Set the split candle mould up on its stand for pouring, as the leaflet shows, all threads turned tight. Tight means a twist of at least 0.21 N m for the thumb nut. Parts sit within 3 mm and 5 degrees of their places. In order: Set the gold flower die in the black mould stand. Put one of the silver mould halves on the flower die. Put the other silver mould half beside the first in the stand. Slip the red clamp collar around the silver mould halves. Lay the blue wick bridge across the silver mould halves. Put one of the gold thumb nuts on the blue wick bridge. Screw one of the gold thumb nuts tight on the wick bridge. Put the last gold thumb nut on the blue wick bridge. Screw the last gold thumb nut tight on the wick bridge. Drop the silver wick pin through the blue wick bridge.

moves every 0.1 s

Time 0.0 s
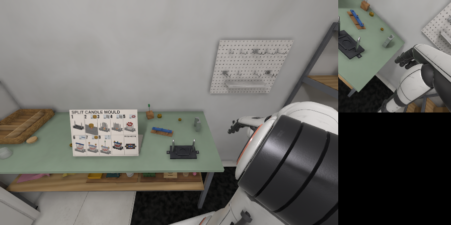C536 R592631367500600501479499598137t521485675i530648677m506649678r482650673l460647646e532533273 E487537

R499501501
B505499500
B518496500
B531493500
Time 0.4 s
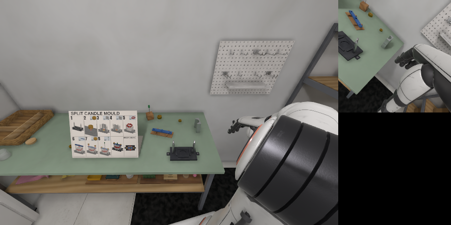C536 R592630367500600501479499598137t521484675i530648677m506649678r482650673l460647646e532533272 E487537

B536491500
B530493500
R500501500 B514497500
hold
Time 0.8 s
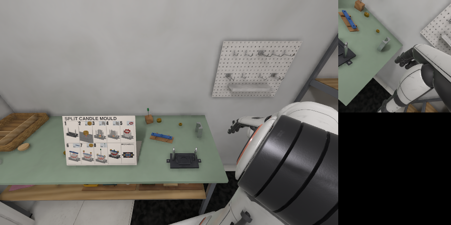C536 R592631366500600500479500598137t521484675i530649677m506649678r482650673l460647646e533533272 E487537

hold
hold
hold
hold
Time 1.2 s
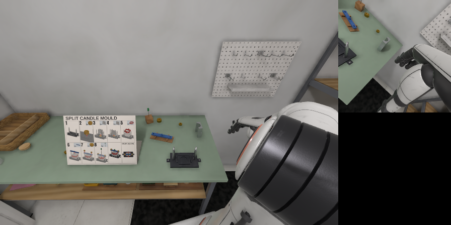C536 R592631367500600501479499598137t521484675i530649677m506649678r482650673l460647646e532533273 E487537

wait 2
R500500502
R500495502e495493495
R500488501e495485495
R500481501e495480495
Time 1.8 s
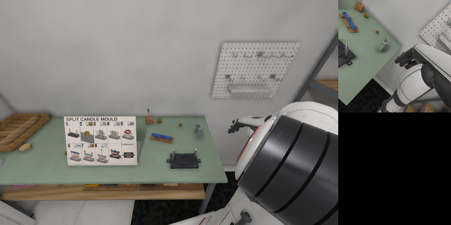C536 R592630367500600501479499598137t521484675i530649677m506649678r482650673l460647646e532533273 E487537

R500477501e494479494
R500476502e494479494
R500479502e495479495
R500482502e495479495
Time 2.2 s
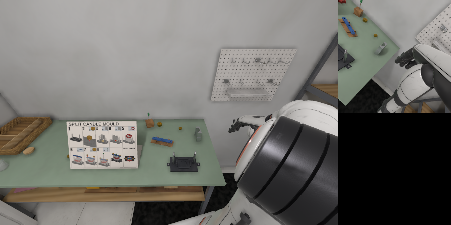C536 R592629367500600501479499598137t521484675i530649677m506649678r482650673l460647646e532533273 E487537

R500482501e495480495
R500482501e495480495
R500483501e495480495
R500482502e495480495
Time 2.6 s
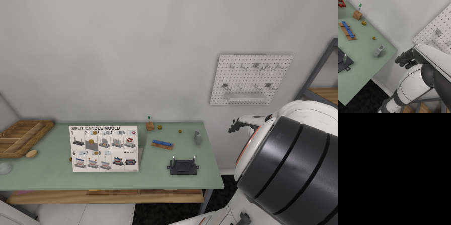C536 R592629367500600501479499598137t521484675i530649677m506649678r482650673l460647646e532533273 E487537

R500482502e495480495
R500486502e496479496
R500494501e497485496
hold
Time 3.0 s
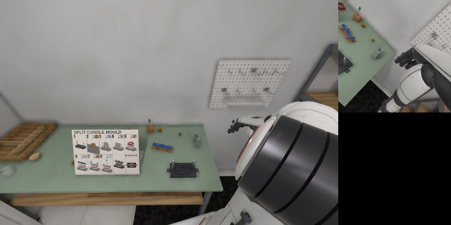C536 R592631367500600501479499598137t521484675i530649677m506649678r482650673l460647646e532533274 E487537

hold
hold
hold
hold
Ri499500500m500497500
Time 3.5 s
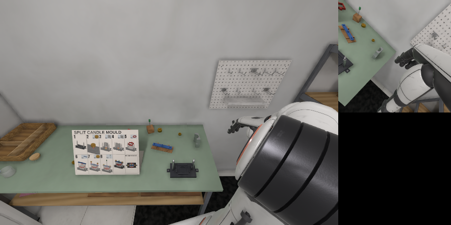C536 R592631367500600501479499598137t521484675i530649677m506649678r482650673l460647646e532533274 E487537

Ri497500500m500473498r500485502l500497502
Ri494500500m501438479r501441491l502469509
Ri493500499m502423446r502416458l509424494
Rm503444439r503429424l511413455
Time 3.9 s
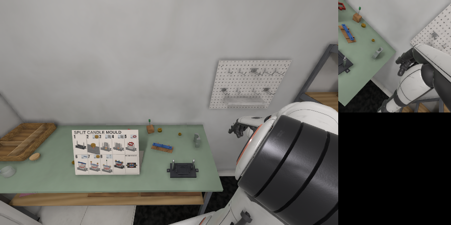C536 R592631367500600501479499598111t521484675i524647677m507586655r483590662l464610655e532533274 E487537

Rm502476456r501467433l506445433
Rm501495483r501494465l502484451
Rm500498491l501501481
Ri499501500m500500493r501500498l501501493
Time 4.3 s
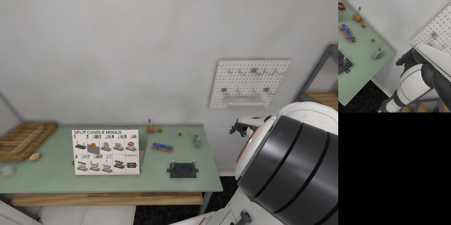C536 R592631367500600501479499598097t521484675i522643678m509562611r485557596l469554590e532533274 E487537

R495501508500501500500t500506501i500496500m500500495r501500498
R487501518500502500500t500511501i500490500l500501496
R475502531500504500500t500513501i500488500
R464504541500505500500t500513500i500489500
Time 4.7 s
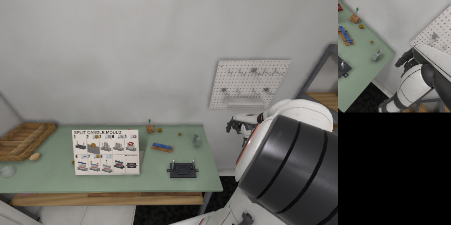C536 R586631374499600500482499598082t522495676i522633678m509562606r486557594l470555585e532533274 E487537

R457505548500506499500t500513500i500488500
R454506551501507499500t500513500i500488500
R454506551502507500500t500513500i500489500
R453506551502507500500t500512500i500488500
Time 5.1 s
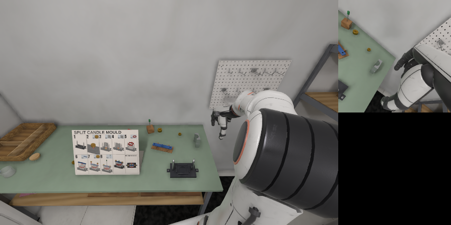C536 R567633395500600499492501600058t522511677i522619678m509562606r486557594l470555585e533534280 E487537

R454507551502507500500t500511500i500488500
R453508550502507500500t500510500i500495500
R452511550502507500500t500509500i500495500
R452514548502507500500t500502500i500495500m500500499l501500499
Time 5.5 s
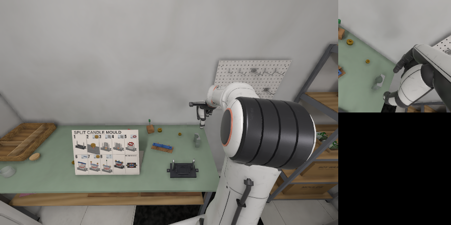C536 R547636417501600499503501600041t522524677i522609678m509562606r486557594l470555585e533537294 E487537

R451518547502507501500t501509499i501485498m500500496r500501497l501501497
R450522545502507501500t500501500i500499500m501500500r499500500l501500500
R450527542502507500500i499503500m500500501r500500501l500500501
R451532538502506500500
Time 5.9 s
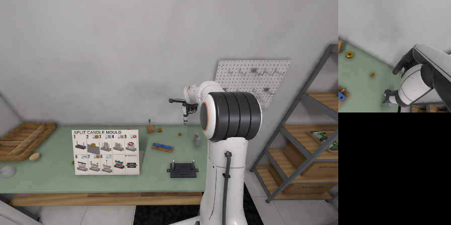C536 R527645436500600498514502599034t522528676i522604678m509562605r486557593l470556584e528544311 E487537

R452538533502506500500
R455543528502506500500
R456548525502506500500
R458549524502505500500
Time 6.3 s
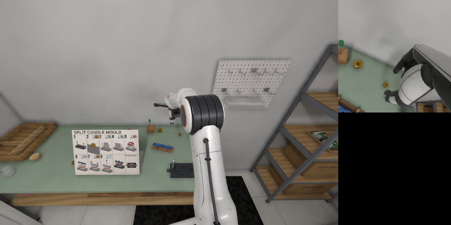C536 R507663448500600499523501597036t522527677i521606678m509562605r486557594l470556585e519555327 E487537

R458548525502505500500
R458548528502504500500
R462543529501503500500
R468536528501502500500
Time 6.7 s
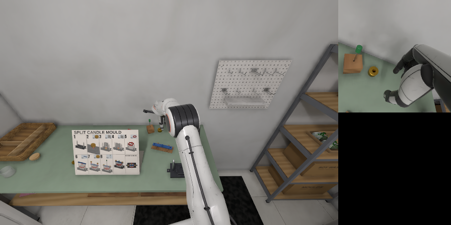C536 R489683459500600498528502596036t522527677i521606678m509562605r486557594l470556585e508573341 E487537

R476526524
R484517518502501501500
R492509513
hold
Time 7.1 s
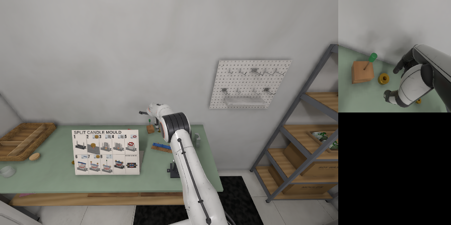C536 R481690466500600499530501596036t522527677i521606678m509562605r486557594l470556585e504585346 E487537

R500502504501500500500
hold
hold
R501508507
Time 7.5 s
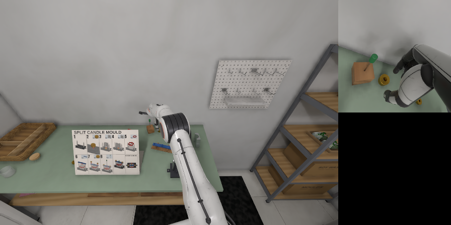C536 R481690466500600500530500596036t522527677i521606678m509562605r486557594l470556585e504586347 E487537

R500516514
R500524517
R500527515501500500500
R500526510
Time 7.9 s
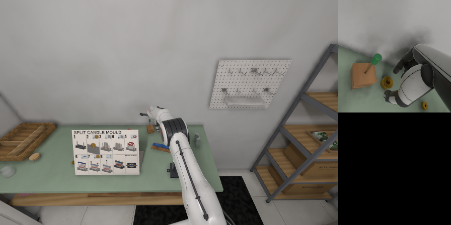C536 R481699471500600500529500596036t522527677i521606678m509562605r486557594l470556585e503596350 E487537

R500521505
R500513503
R500506504
hold
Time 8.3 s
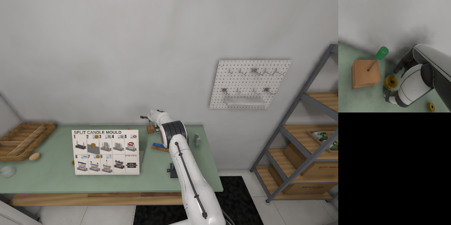C536 R481704472500600501529499596036t522527677i521606678m509562605r486557594l470556585e503600351 E487537

R501502503
Rt500501500
Rt500505500i500495500
hold
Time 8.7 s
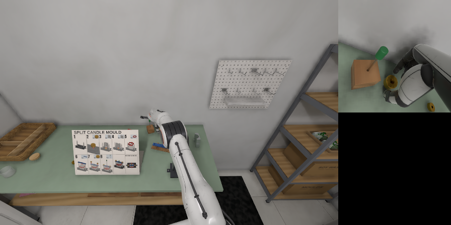C536 R481704472500600501529499596035t522528677i521605678m509562605r486557594l470556585e503599351 E487537

Rt500505500
Rt500504500i500495500
Rt500504500m500500501
Rt500504500i500495500
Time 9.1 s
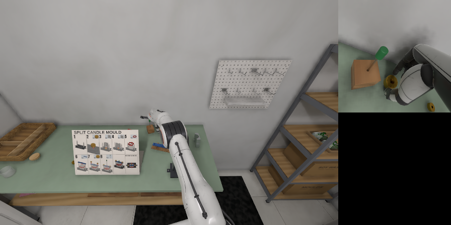C536 R481704472500600501529499596026t522534677i522600678m509562605r486557594l470556585e503599351 E487537

Rt500504500i500495500
Rt500499500i500495500
R500502503i500495500
Ri500495500
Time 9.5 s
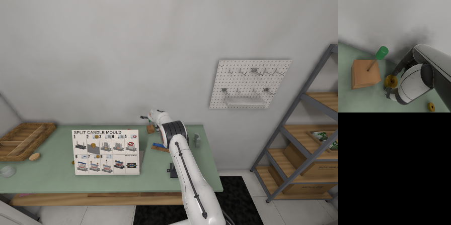C536 R481704472500600501529499596023t522534677i522595678m509562605r486557594l470556585e503599351 E487537

Rt500506499i500495499m500500499r500500499l500500499
Rt501514498i501490497m500500496r500500496l500500496
Rt501520496i502484495m500499495l501500496
Ri502483495m500500495r500500496l501501496
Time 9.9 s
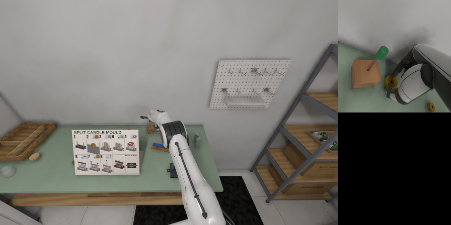C536 R481704472500600501530499596020t521536677i522593678m509562602r486557591l470556582e503599351 E487537

R500493502t501519496i502482495m500500495r500500496l501501496
R501481501m500500495r500500496
R504464495t502519495m500500496r500501496l501501497
R508451484499499500500m500500496r500501496l500501497
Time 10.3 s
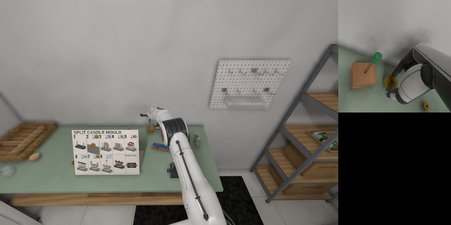C536 R482696470500600501530499596019t521537677i522592678m509561596r486557586l470557578e504592349 E487537

R511443476499495500500m500500496r499501496l500501497
R513442472499490500500m500500496r499501496l500501497
R515445472498486500500m500501496l500501497
R515447473498482500500
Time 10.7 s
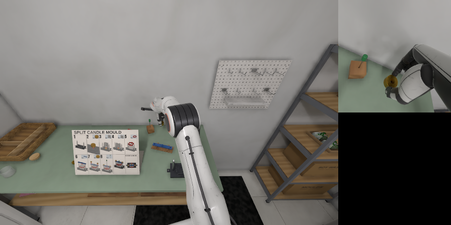C536 R487671458500600502516498599019t521537676i521593678m509562591r486558581l469558574e510566336 E487537

R515452472498481500500m500502498r500502498l500501498
R515459470498481500500
R514466469498482500500
R514472466498482501500r499502499
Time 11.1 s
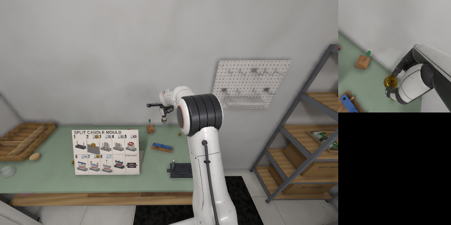C536 R492652444501600502488498599020t521537676i521593678m509564589r486560580l469559572e518550321 E487537

R515477460497482501500
R516482457497482501500
R517487453498482501500
R517490449498482501500
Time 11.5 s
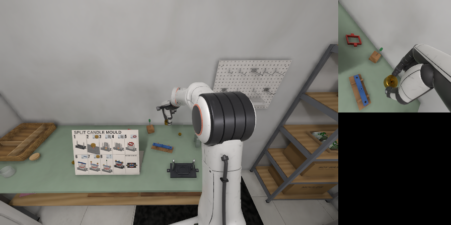C536 R499643424501600502462498592020t521537676i521593678m509564589r485561579l469560572e525540304 E487537

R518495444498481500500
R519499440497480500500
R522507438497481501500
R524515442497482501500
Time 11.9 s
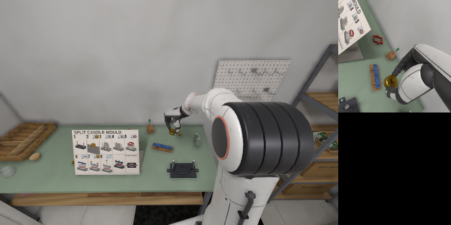C536 R506642398500600503437498578020t521537676i521593678m509564589r485561579l469560572e529535285 E487537

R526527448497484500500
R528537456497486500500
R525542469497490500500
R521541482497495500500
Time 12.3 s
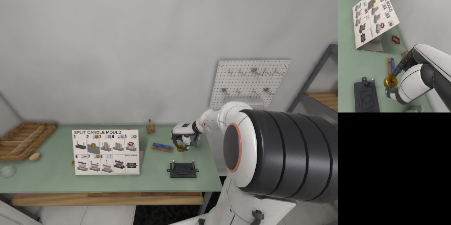C536 R517656378500600502423498564020t521537676i521593678m509564589r485561579l469560572e531534281 E487537

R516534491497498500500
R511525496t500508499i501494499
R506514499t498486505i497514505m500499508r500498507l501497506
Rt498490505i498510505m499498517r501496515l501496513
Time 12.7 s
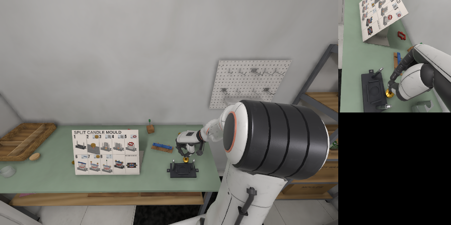C536 R522667375499600500422499562000t523554673i524578675m509563590r485560580l469559573e533535288 E487537

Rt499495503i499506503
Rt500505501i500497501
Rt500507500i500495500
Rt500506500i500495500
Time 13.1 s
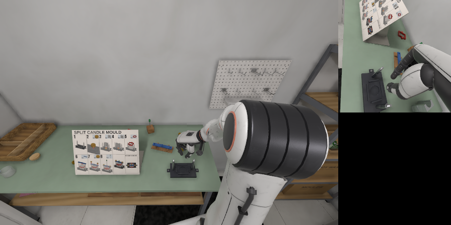C536 R522667375500600500422500562002t521550677i522583679m508562606r486557594l469555585e533535288 E487537

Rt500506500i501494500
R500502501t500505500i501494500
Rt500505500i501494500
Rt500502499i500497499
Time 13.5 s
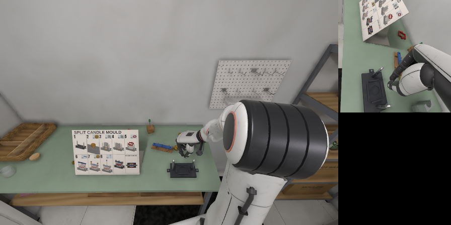C536 R522667375500600500422500562000t522556677i523576679m508562606r486557594l469555585e533535288 E487537

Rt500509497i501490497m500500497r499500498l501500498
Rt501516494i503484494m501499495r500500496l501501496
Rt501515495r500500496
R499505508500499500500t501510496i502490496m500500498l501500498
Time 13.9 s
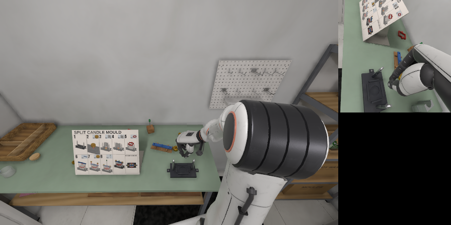C536 R522667375500600500422500562000t521558676i524574678m509561601r486557590l470556581e533535288 E487537

R497511519500498500500t500493500i499508500m500501501r500500501l501499501
R495519533t501481500i497528501m500501504r500500503l500500503
R494525547t501474501i498528501l500500503
R495529555500504500500t500473501i499518500m500500503r500500502
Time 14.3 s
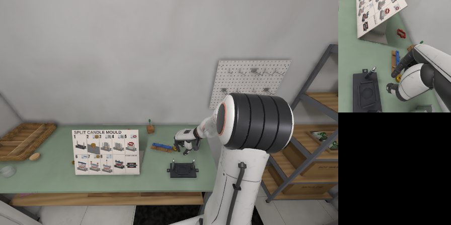C536 R520674388500600499421501561016t522542676i522596679m509562604r486557593l470556583e535540304 E487537

R496531558501509500500t499484500i499512499
R497529555502512500500l500500501
R498526548503512500500i499506500
R498521537503509500500
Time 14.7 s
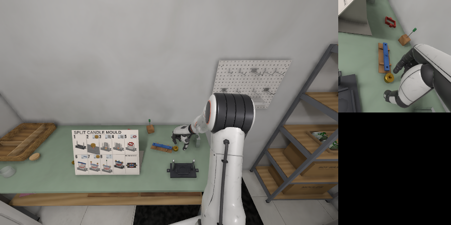C536 R519687411500600498431502572037t521526676i521607678m509562606r486557593l470556584e535551323 E487537

R498516524502506500500
R498510514i500499500
hold
Rt500501500i500498500
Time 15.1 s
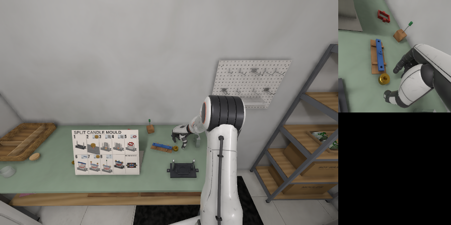C536 R518691417500600499434501575038t521526676i521607678m509562606r486557593l470556585e535555328 E487537

R500501502i500499500
hold
R497506503501500500500
R490514506
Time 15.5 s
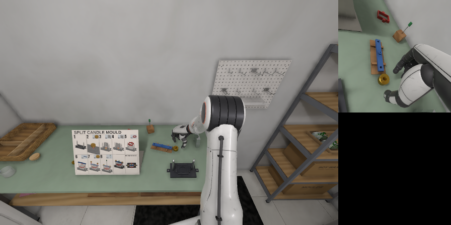C536 R518692418500600500435500576036t521527676i521606678m509562606r486557593l470556585e535555328 E487537

R487522507
R489526507
R494525506
R498520504
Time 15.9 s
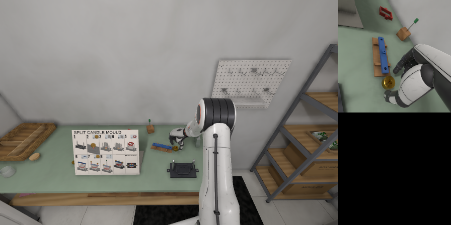C536 R513702420500600500435500576036t521527676i521606678m509562606r486557593l470556585e533561334 E487537

R499512502501501501500
R500505502
hold
hold
